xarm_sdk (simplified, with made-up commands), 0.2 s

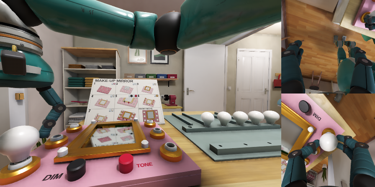R 413 114 96, 0 0 -100, -54 84 0, 40, tips 0 -29 145, 12 28 147, -12 28 146. L 320 301 218, 0 0 -100, 0 -100 0, 126, tips 0 75 145, 12 -74 147, -12 -74 147. Base. Head -20 2. Camera 186 -31 177, 94 -34 -3, -34 -94 0
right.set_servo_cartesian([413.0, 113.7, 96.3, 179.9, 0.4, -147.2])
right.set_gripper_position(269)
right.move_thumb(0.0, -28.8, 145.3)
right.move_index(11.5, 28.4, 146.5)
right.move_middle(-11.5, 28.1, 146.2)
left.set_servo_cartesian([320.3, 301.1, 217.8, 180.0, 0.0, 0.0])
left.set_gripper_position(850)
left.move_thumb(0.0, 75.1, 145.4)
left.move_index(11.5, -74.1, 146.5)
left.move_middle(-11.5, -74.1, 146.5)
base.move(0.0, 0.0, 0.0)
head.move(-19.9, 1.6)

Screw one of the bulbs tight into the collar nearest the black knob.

right.set_servo_cartesian([412.7, 112.7, 96.3, 179.6, 0.2, -162.6])
right.set_gripper_position(176)
right.move_thumb(0.0, -26.8, 144.8)
right.move_index(11.5, 27.0, 146.1)
right.move_middle(-11.5, 27.2, 145.7)
left.set_servo_cartesian([320.2, 300.9, 217.9, 180.0, 0.0, 0.0])
base.move(-0.1, -0.1, 0.0)
